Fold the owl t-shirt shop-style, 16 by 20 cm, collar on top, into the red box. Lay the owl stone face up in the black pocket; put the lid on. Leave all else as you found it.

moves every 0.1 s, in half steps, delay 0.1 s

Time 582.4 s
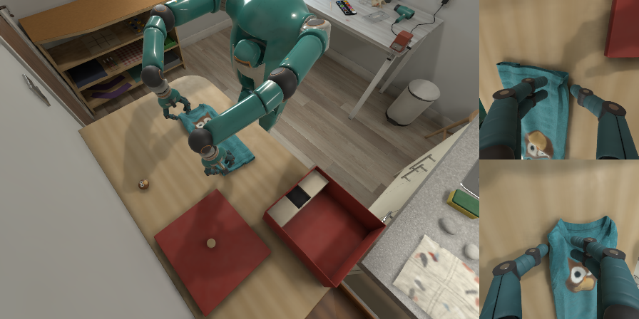C560 R440686415520597514579476556034t500474645i512525646m488525646e426621481 L486685349519597514421523444035t500526645i512474646m488475646e535615385

R502470499495498508500 L501472502495500508500e526464493
R503468501494500509500 L502470503494500509500
R504468502494500509500 L502468503494500509500
R509472504495500508500 L504470507495500508500
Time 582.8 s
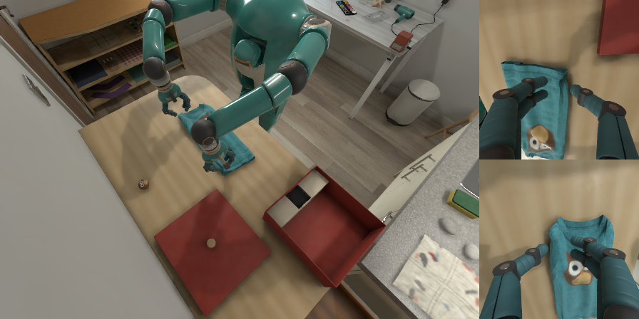C560 R440679415513599509580484557034t500474645i512525646m488525646e425616484 L486678349513599509419516443035t500526645i512474646m488475646e541607383

R512472504494500509500 L508470509494500509500
R515472505494500509500 L512472512494500509500
R518472506495500508500 L513474513495500508500
R520474506495500508500 L513476513495500508500
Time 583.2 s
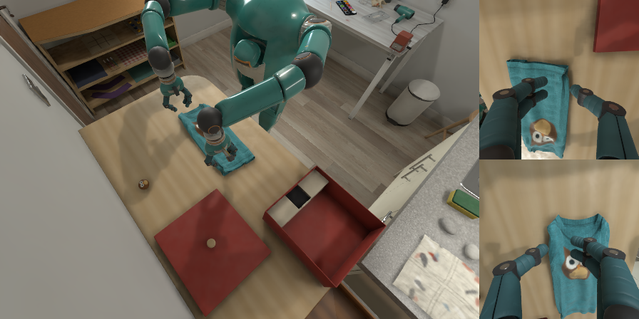C560 R442673416506600505581492558034t500474645i512525646m488525646e423611486 L488671351507600504418508443034t500526645i512474646m488475646e549600381

R519478507494500506500 L511476514495500508500
R516482507496500505500 L511480514497500507500
R513486506498500504500 L510484513499500505500
R508492502499500503500 L507492508499500503500
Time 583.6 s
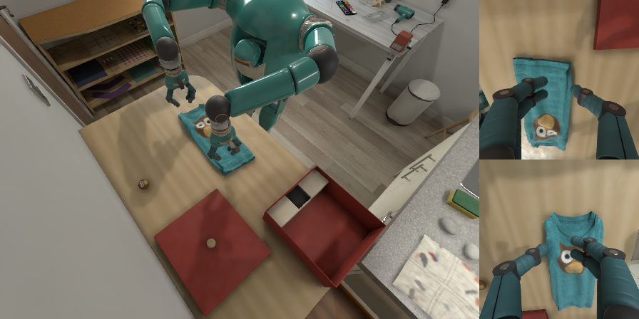C560 R446668417501600501581498558034t500474645i512525646m488525646e423607488 L490666354501600500418501443034t500526645i512474646m488475646e558595381

R503496501
hold
hold
R501500495500494500500t500497500i500503500m500503500 L502500508500492500500t500503500i500498500m500497500
